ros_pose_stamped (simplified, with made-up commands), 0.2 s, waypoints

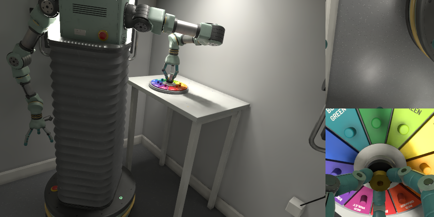R 287 -390 924, 0 0 -100, -37 -93 0, 21, tips 0 -19 146, 17 9 146, -16 8 146. L 107 387 456, 0 0 -100, 0 -100 0, 142, tips 0 82 147, 71 -41 147, -71 -41 147. Base. Camera -1107 -372 1288, 92 0 -38, 5 -99 13
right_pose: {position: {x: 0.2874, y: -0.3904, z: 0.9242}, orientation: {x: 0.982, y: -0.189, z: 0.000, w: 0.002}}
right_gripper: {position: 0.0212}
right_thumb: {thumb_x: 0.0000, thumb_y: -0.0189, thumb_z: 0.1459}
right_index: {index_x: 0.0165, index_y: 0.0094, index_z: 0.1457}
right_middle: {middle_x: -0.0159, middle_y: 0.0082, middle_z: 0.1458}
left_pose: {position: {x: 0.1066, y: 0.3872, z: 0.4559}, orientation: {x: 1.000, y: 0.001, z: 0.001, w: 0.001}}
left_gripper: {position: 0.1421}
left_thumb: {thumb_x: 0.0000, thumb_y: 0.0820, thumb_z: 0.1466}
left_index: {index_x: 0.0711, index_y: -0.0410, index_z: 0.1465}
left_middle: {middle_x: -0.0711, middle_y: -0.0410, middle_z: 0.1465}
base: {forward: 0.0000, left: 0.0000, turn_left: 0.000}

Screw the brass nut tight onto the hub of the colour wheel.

right_pose: {position: {x: 0.2884, y: -0.3917, z: 0.9250}, orientation: {x: 0.890, y: -0.456, z: -0.001, w: 0.002}}
right_gripper: {position: 0.0067}
right_thumb: {thumb_x: 0.0000, thumb_y: -0.0078, thumb_z: 0.1408}
right_index: {index_x: 0.0045, index_y: 0.0014, index_z: 0.1388}
right_middle: {middle_x: -0.0027, middle_y: 0.0020, middle_z: 0.1396}
left_pose: {position: {x: 0.1064, y: 0.3875, z: 0.4559}, orientation: {x: 1.000, y: 0.001, z: 0.001, w: 0.001}}
base: {forward: 0.0001, left: -0.0002, turn_left: 0.000}
